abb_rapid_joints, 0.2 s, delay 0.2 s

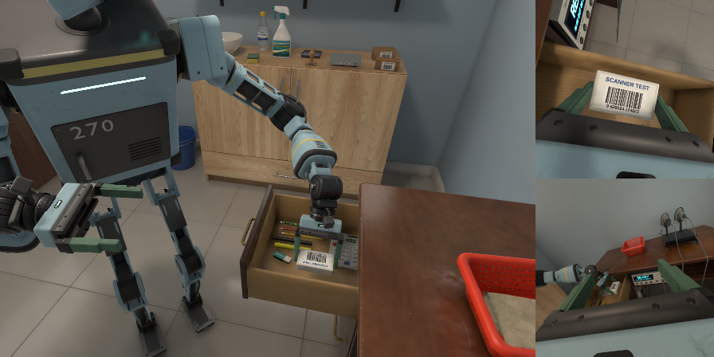R joints 25 6 -7 136 -121 64 -26, 433 -56 466, 53 84 -7, 84 -54 -10, 110. L joints 35 53 -31 89 -110 51 -35, 482 367 131, 35 -35 -87, -71 -70 0, 100. Torso joints 442. Camera 922 -65 855, -69 43 -59, 53 85 0
T_ROB_R: MoveAbsJ [25.3,5.9,-7.5,135.8,-120.9,64.2,-25.7], vmax, fine, tool0;
T_ROB_R: g_MoveTo 110.0;
T_ROB_L: MoveAbsJ [34.6,53.1,-31.3,89.2,-109.7,50.6,-35.2], vmax, fine, tool0;
T_ROB_L: g_MoveTo 99.7;
Set_torso [442.2];

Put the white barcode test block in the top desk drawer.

T_ROB_L: MoveAbsJ [35.7,45.3,-34.3,76.9,-111.0,45.1,-42.5], vmax, fine, tool0;
T_ROB_L: g_MoveTo 90.0;
